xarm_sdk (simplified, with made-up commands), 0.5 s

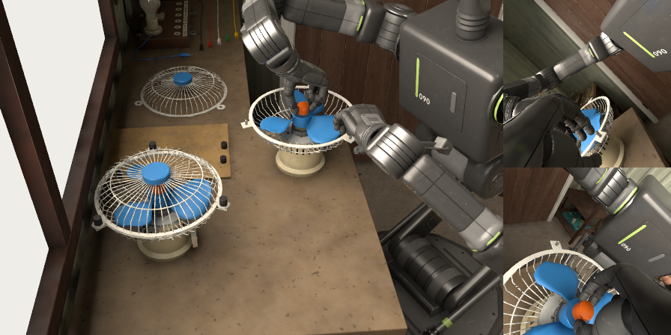R 389 -123 980, 0 0 -100, -100 -1 0, 21, tips 15 29 123, 24 65 125, 6 65 125, -10 40 64, -21 39 58. L 365 41 987, -9 -50 -86, 35 79 -50, 25, tips 15 -27 125, 21 -67 125, 5 -66 126, -12 -68 121, -27 -69 109. Base. Camera 997 760 1698, -37 -67 -64, -87 48 -1
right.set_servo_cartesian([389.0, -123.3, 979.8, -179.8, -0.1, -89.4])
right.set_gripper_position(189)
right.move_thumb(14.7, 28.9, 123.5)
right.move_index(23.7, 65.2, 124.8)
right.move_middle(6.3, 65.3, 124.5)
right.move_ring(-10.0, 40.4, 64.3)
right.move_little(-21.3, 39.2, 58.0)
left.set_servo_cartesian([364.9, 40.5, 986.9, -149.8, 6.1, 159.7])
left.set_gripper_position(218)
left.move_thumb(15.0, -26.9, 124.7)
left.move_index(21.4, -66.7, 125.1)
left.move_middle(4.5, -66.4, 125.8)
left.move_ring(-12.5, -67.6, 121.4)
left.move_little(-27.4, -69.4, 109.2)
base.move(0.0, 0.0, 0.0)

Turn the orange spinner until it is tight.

right.set_servo_cartesian([388.1, -124.7, 979.8, -179.9, 0.1, -147.9])
right.set_gripper_position(51)
right.move_thumb(16.4, 39.3, 121.5)
right.move_index(22.8, 59.0, 124.0)
right.move_middle(6.4, 59.9, 123.4)
right.move_ring(-9.9, 40.0, 58.8)
right.move_little(-20.2, 40.2, 54.3)
left.set_servo_cartesian([364.9, 39.9, 987.0, -149.8, 6.1, 159.7])
left.set_gripper_position(220)
left.move_thumb(14.9, -27.0, 124.7)
left.move_index(21.4, -66.9, 126.0)
left.move_ring(-13.0, -67.2, 121.4)
left.move_little(-27.7, -69.4, 109.0)
